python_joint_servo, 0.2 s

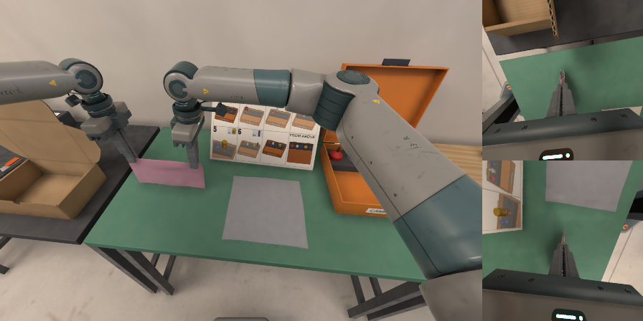R joints 94 0 -89 84 -86 87 1, 571 149 132, 1 8 -100, -99 12 0, 3. L joints 114 55 -117 101 -74 78 -56, 596 355 133, -1 -8 -100, 99 -12 0, 3. Torso joints 631. Base. Head 0 44. Camera 138 3 561, 72 0 -69, 0 -100 0
right.servo_j([1.647, -0.006, -1.547, 1.461, -1.502, 1.525, 0.015])
right.gripper.move(0.003)
left.servo_j([1.981, 0.956, -2.034, 1.759, -1.297, 1.362, -0.969])
left.gripper.move(0.003)
torso.move(0.631)
base.move(0.000, 0.000, 0.000)
head.move(-0.001, 0.760)

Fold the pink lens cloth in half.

right.servo_j([1.616, -0.003, -1.571, 1.511, -1.533, 1.495, 0.060])
right.gripper.move(0.006)
left.servo_j([1.952, 0.988, -2.047, 1.814, -1.338, 1.325, -0.943])
left.gripper.move(0.005)
head.move(-0.003, 0.758)
